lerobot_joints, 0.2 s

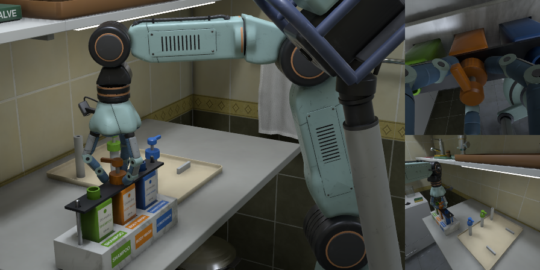R joints -6 -6 85 -2 88 165, 419 35 1001, 0 0 -100, -93 -37 0, 33, tips 0 -25 145, 21 12 145, -21 12 145. Torso joints 21. Base. Camera 207 1044 1428, 5 -95 -32, -100 -5 0
{"j1.pos": -6.4, "j2.pos": -6.4, "j3.pos": 84.7, "j4.pos": -1.8, "j5.pos": 87.8, "j6.pos": 164.5, "grip.pos": 23, "thumb_x.pos": 0.0, "thumb_y.pos": -25.3, "thumb_z.pos": 145.3, "index_x.pos": 20.6, "index_y.pos": 11.5, "index_z.pos": 145.0, "middle_x.pos": -21.2, "middle_y.pos": 11.8, "middle_z.pos": 145.3, "t1.pos": 21.4, "forward.pos": 0.0, "left.pos": 0.0, "turn_left.pos": 0.0}

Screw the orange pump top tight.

{"j1.pos": -6.4, "j2.pos": -6.3, "j3.pos": 84.0, "j4.pos": -1.8, "j5.pos": 88.4, "j6.pos": 164.0, "grip.pos": 24, "thumb_x.pos": 0.0, "thumb_y.pos": -25.4, "thumb_z.pos": 145.3, "index_x.pos": 22.1, "index_y.pos": 12.5, "index_z.pos": 145.5, "middle_x.pos": -22.5, "middle_y.pos": 12.5, "middle_z.pos": 145.8, "t1.pos": 21.4, "forward.pos": 0.0, "left.pos": -0.1, "turn_left.pos": 0.0}
